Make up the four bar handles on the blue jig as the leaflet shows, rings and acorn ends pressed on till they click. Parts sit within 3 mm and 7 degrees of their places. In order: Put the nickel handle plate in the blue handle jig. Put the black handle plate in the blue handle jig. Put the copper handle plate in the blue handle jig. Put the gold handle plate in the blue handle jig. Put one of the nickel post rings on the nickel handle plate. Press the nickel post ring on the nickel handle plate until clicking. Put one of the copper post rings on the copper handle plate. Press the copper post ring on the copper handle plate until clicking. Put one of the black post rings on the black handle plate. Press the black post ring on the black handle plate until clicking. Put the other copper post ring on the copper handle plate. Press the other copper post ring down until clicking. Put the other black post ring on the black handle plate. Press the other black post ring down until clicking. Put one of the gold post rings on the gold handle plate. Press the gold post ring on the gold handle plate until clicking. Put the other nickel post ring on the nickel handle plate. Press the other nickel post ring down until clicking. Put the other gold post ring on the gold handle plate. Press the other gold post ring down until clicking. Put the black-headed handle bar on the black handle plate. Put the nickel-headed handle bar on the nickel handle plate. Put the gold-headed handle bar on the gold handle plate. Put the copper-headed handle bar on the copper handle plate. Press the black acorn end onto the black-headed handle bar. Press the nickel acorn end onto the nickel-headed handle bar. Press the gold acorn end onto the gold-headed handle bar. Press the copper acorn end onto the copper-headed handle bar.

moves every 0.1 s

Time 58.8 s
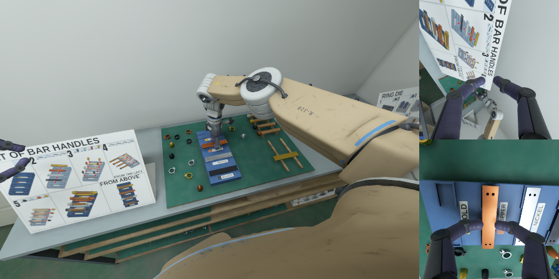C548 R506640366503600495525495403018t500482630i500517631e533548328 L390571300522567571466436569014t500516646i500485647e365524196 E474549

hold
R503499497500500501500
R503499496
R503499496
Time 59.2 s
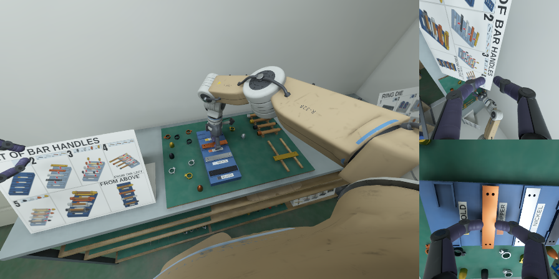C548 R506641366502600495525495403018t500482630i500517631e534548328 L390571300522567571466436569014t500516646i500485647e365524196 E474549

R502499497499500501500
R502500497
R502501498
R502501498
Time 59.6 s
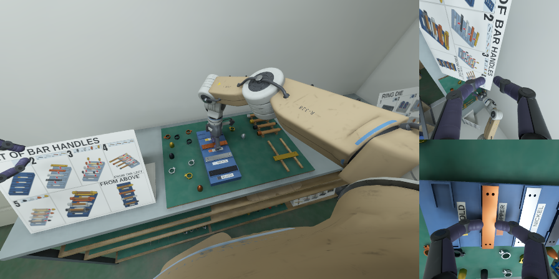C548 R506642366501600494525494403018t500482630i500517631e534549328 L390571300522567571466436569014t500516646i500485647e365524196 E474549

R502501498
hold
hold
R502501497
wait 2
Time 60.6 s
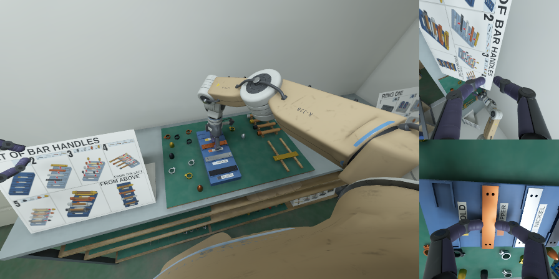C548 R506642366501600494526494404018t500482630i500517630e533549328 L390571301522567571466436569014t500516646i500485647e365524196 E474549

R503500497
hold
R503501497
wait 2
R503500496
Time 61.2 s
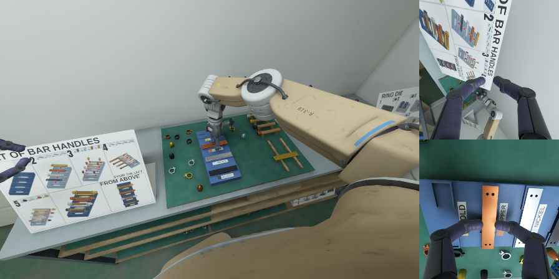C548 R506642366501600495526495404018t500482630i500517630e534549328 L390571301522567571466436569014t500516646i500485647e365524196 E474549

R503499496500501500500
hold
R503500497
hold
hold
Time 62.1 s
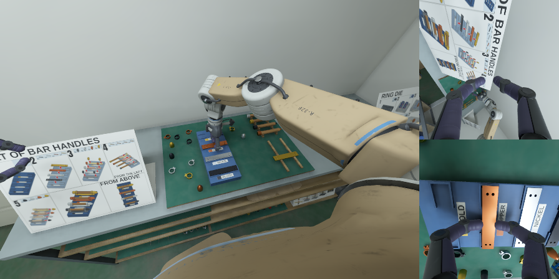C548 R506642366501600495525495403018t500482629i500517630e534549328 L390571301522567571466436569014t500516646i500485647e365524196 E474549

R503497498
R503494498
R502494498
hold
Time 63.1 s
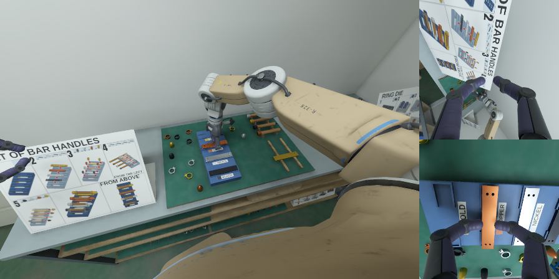C548 R506641366501600495525494403018t500482630i500516630e535548329 L390571300522567571466436569014t500516646i500485647e365524196 E474549

R502499498
R502500499500500501500
hold
R502500498
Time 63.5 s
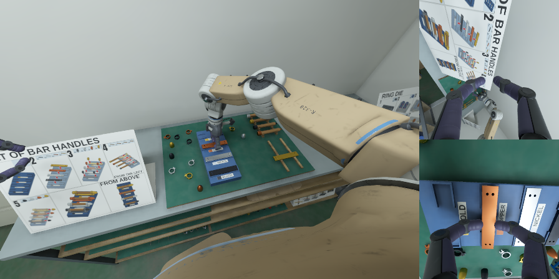C548 R506641366501600494525494403018t500482630i500516630e535548329 L390571300522567571466436569014t500516646i500485647e365524196 E474549

R502500498
R502501498
R502501498
hold
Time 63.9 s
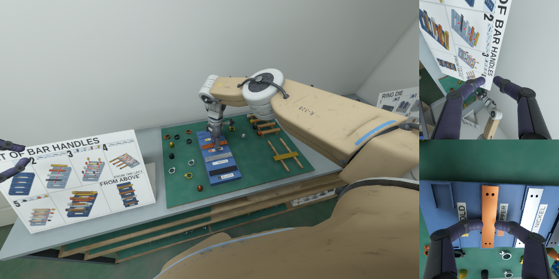C548 R506642366501600495525495403018t500482630i500516630e534549328 L390571300522567571466436569014t500516646i500485647e365524196 E474549

R502500497
R502501497
hold
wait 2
R501500497
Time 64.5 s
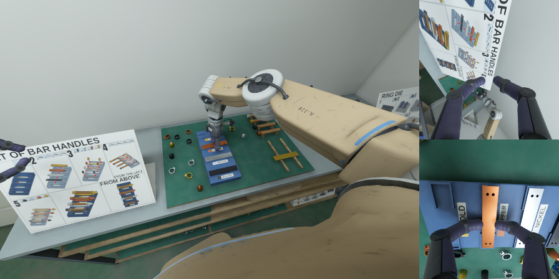C548 R506642366501600495525495403018t500482629i500517630e534549328 L390571301522567571466436569014t500516646i500485647e365524196 E474549

R501499497
hold
R502499498
R502499498
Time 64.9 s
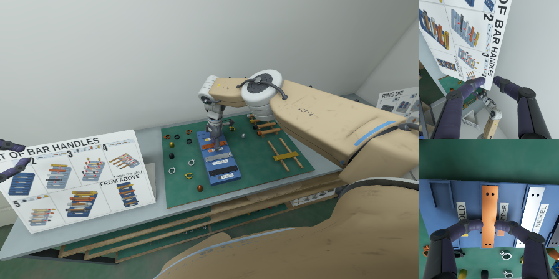C548 R506642366501600494525494403018t500482630i500516630e534549328 L390571301522567571466436569014t500516646i500485647e365524196 E474549

R503499498
hold
hold
hold
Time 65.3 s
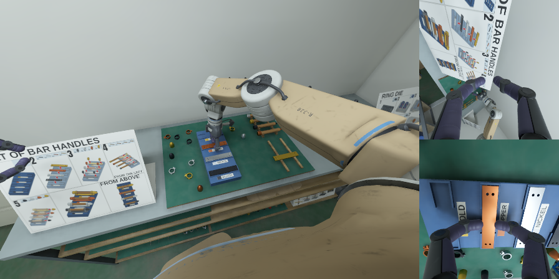C548 R506643366500600494525495403018t500482630i500517630e534550328 L390571300522567571466436569014t500516646i500485647e365524196 E474549

Rt500503499i500495498
Rt500500501i500499500
Rt500498500i500502500
R503498498t500495500i500505500
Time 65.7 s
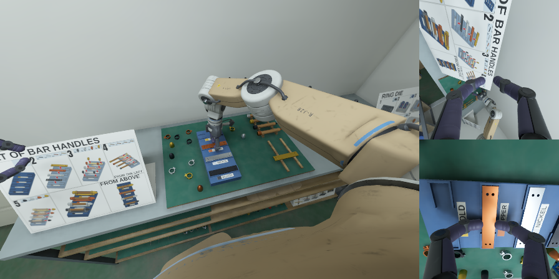C548 R506643366501600495525495403019t500482630i500517631e534550328 L390571301522567571466436569014t500516646i500485647e365524196 E474549

R503494498t500495500i500505500
R504490497t500498500
R512486496
R523485495
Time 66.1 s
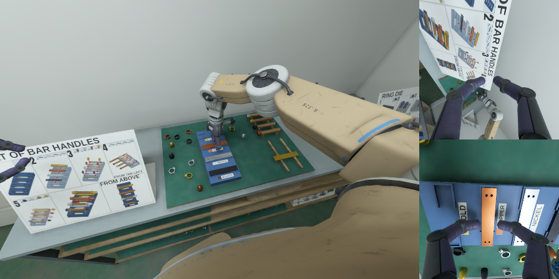C548 R507640366501600495525495403027t500477630i500521631e538547330 L390571300522567571466436569014t500516646i500485647e365524196 E474549

R540489492500500500500
R554496490501499500500
R562500490
R565502489501500501500
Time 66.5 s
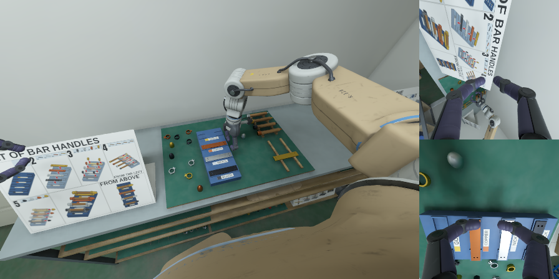C548 R527637363501600497526497403027t500478630i500522631e564542335 L390571300522567571466436569014t500516646i500485647e365524196 E474549

R565502489
R566502489500500500500
R566502490500500500500
R566502490501500500500
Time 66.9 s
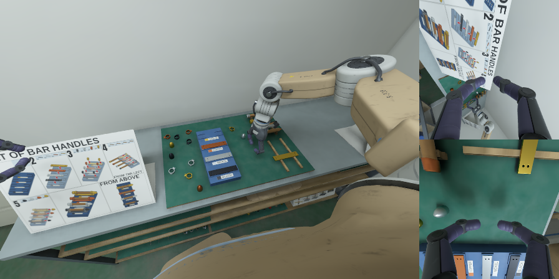C548 R554639359500600498526498403027t500478630i500522631e589542330 L390571301522567571466436569014t500516646i500485647e365524196 E474549

R566502489
R563502489501500500500
R558503490501500500500
R549503492
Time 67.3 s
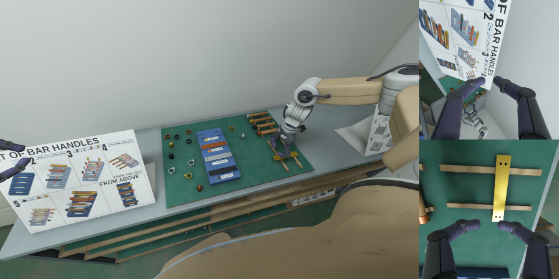C548 R580640356499600500526500403027t500478630i500522631e607541319 L390570301522567571466436569014t500516646i500485647e364524196 E474549

R537505494
R522507496
R511505498
hold
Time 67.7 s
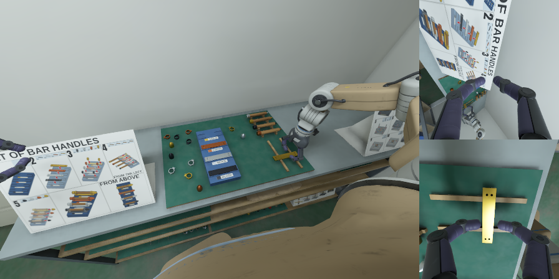C548 R591643354500600499526500403027t500478630i500522631e612542315 L390571301521567571466436569014t500516646i500485647e364524196 E474549

hold
hold
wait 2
R498499500
R497499500
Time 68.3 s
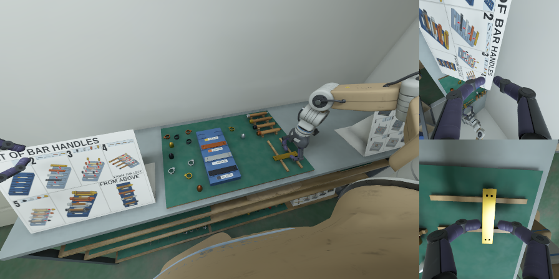C548 R591643354500600500525500403027t500478630i500522631e612542315 L390571301521567571466436569014t500516646i500485647e364524196 E474549

hold
hold
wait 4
R499502499
R498506498
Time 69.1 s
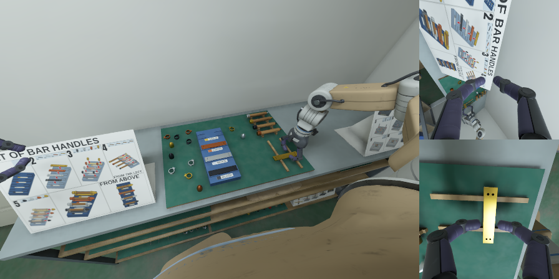C548 R590644354500600500525500403027t500478630i500522631e612542316 L390571301521567571466436569014t500516646i500485647e364524196 E474549

R499508498
R500508498
R500505499501500500500
R500503499
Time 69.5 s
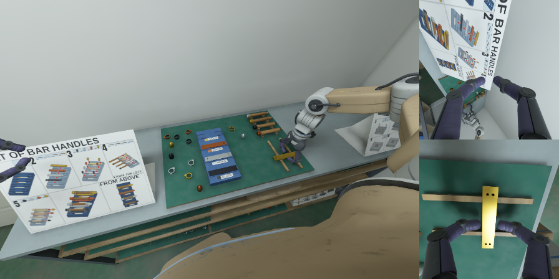C548 R590647354500600500525500403027t500478630i500522631e611544317 L390571301521567571466436569014t500516646i500485647e364524196 E474549

R500501499
hold
hold
Rt500507500i500495500
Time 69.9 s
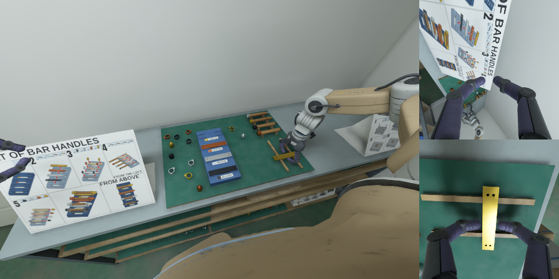C548 R590648354500600500526500403027t500478630i500522631e611544317 L390571301521567571466436569014t500516646i500485647e364524196 E474549

hold
Ri500495500
Rt500498500i500499500
Rt500500498i500495497
Rt500502498i500494497
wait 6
R500497499
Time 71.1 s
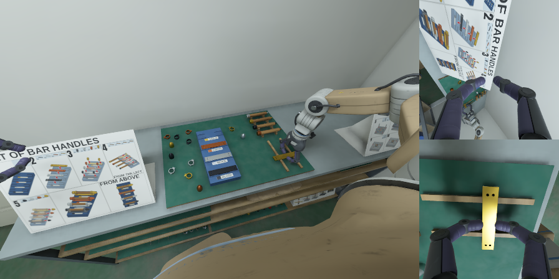C548 R590648354500600500525500403018t500482629i500517630e611544317 L390571301521567571466436569014t500516646i500485647e364524196 E474549

R500495499
R500493499
R500490499t500504498i500494498
R500484499t500505498i500493497
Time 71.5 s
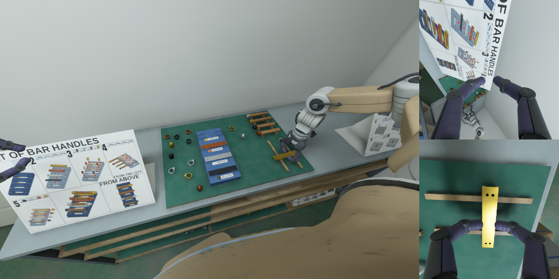C548 R590646354500600500526500403018t500482630i500516630e611543316 L390571301521567571466436569014t500516646i500485647e364524196 E474549

R500479498t500506498i500492497
R499475498t500506497i500491496
R500475499t500507496i500490495
R500483499i500489494
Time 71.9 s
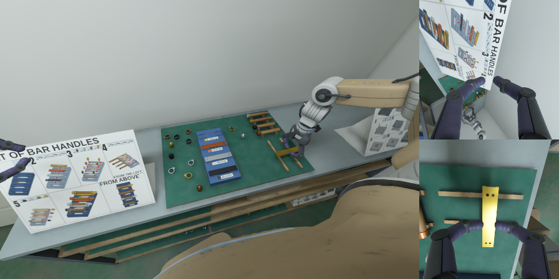C548 R590637354500600501525501403018t500482630i500517631e614540314 L390570301521567571466436569014t500516646i500485647e364524196 E474549

hold
hold
R500498499
B500500501
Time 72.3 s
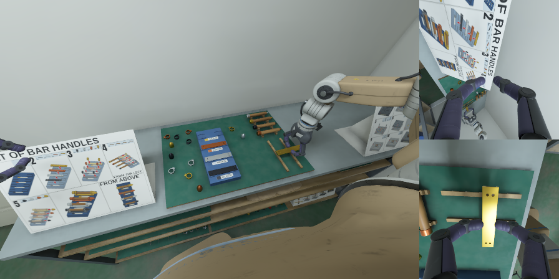C548 R590635354500600500525500403018t500482630i500517631e614540313 L390571301521567571466436569014t500516646i500485647e364524196 E474549

B501502509
B502504523
B504507540
B505510554
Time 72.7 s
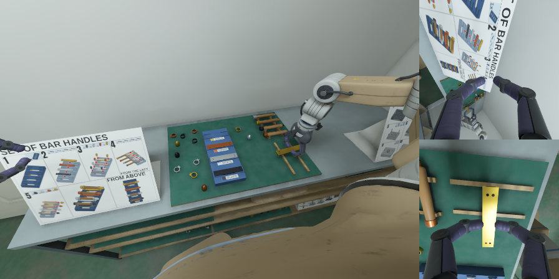C548 R590635354500600500525500403018t500482630i500517631e614540314 L390570301521567571466436569014t500516646i500485647e364524196 E474549

B506512564
B506513569
B507513570
B506513567
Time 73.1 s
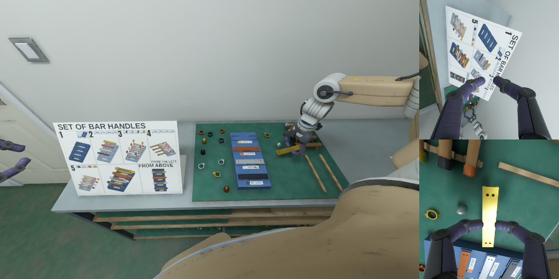C548 R590635354500600500526500403018t500482630i500517631e614540314 L390571301521567571466436569014t500516646i500485647e364524196 E474549

B505511558
B504509545
B503505529
hold
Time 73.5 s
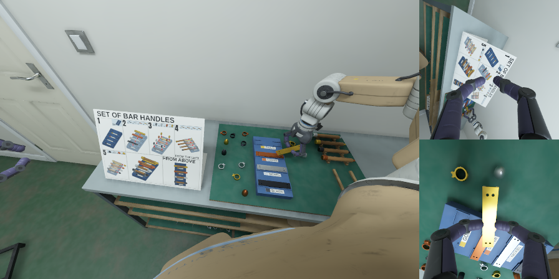C548 R590635354500600500526500403018t500482630i500517631e615540314 L390571301522566572466436569014t500516646i500485647e365524196 E474549

hold
hold
hold
hold
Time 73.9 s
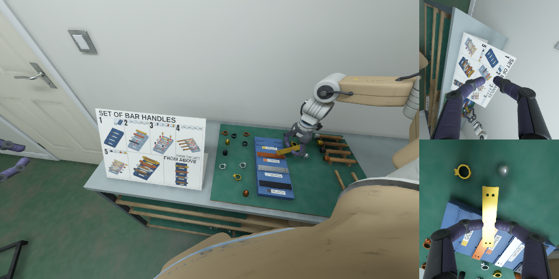C548 R590635354500600500525500403018t500482630i500517631e614540314 L390570301521567571466436569014t500516646i500485647e364524196 E474549

R498498500
R494499504500502500500
R488500509500504500500
R483500514500510500500
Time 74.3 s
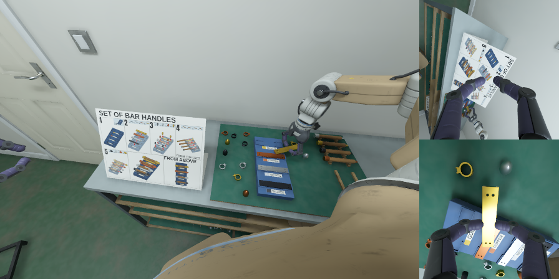C548 R587636356500600500523500403018t500482630i500517631e612540316 L390570301521567571466436569014t500516646i500485647e364524196 E474549

R480500516500516500500
R478501518501519500500
R476502519501521500500
R478502518501517500500
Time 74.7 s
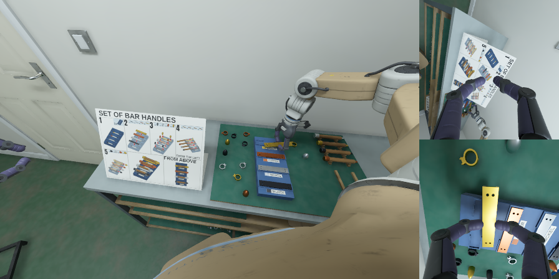C548 R579637364500600500497500400018t500482630i500517631e603542323 L390571301521567571466436569014t500516646i500485647e364524196 E474549

R483503514500512500500
R489505509
R493507504
R497505501
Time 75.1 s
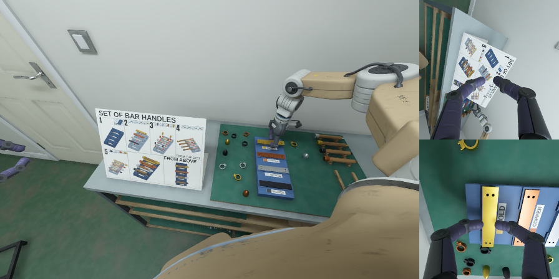C548 R573640368500600500486500401018t500482630i500517631e596544327 L390571301521567571466436569014t500516646i500485647e365524196 E474549

hold
hold
hold
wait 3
R501499499501500502500
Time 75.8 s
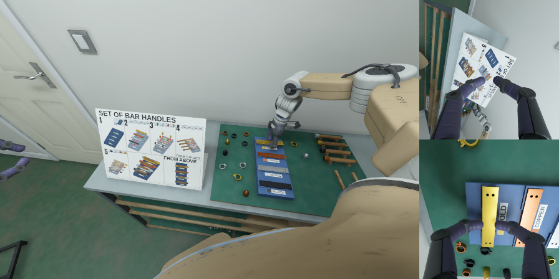C548 R573640369500600500486500401018t500482630i500517631e595544327 L390571301521567571466436569014t500516646i500485647e365524196 E474549

R501500499501501505500
R501501499
R500501499
R499501498
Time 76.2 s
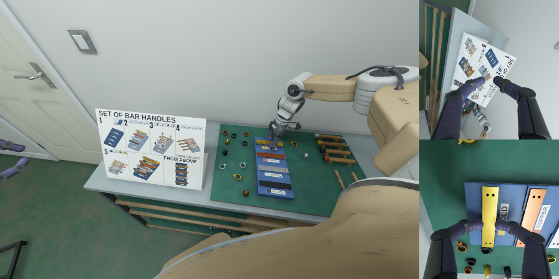C548 R573641369495600501485500401018t500482630i500517631e597545326 L390570301521567571466436569014t500516646i500485647e364524196 E474549

R500501498
R500501499
R500500499
hold
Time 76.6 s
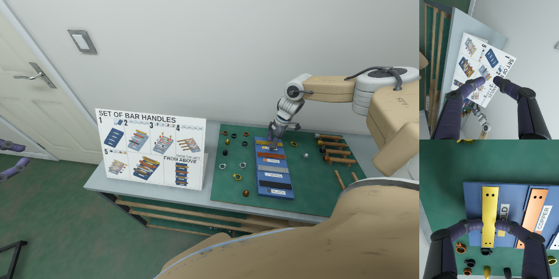C548 R573642369495600501486500401018t500482630i500517631e597545326 L390571301521567571466436569014t500516646i500485647e365524196 E474549

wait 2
Rt500504498i500494498
Rt500501500i500499500
Rt500498500i500502500
R500497499t500495500i500505500
R500494499t500494500i500506500
R500490499i500505500
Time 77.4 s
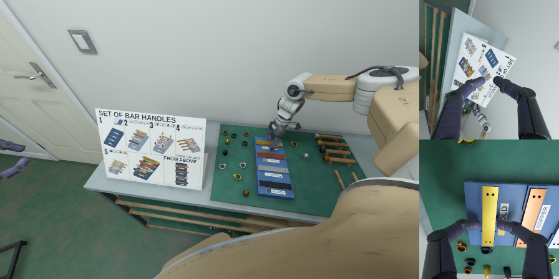C548 R573641369495600501486500401028t500477630i500521631e597545326 L390571301521567571466436569014t500516646i500485647e365524196 E474549

R499485497500502500500t500496500i500505500
R497481496500505500500
R494483494500511499500
R491487492500519498500
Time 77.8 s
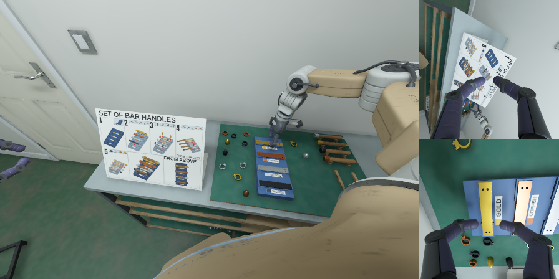C548 R572635368496600502478501403034t500474630i500525631e599542325 L390571301521567571466436569014t500516646i500485647e364524196 E474549

R486492488501527498500
R482495485501534498500
R478497482502539498500e493501504
R476498481502541498500
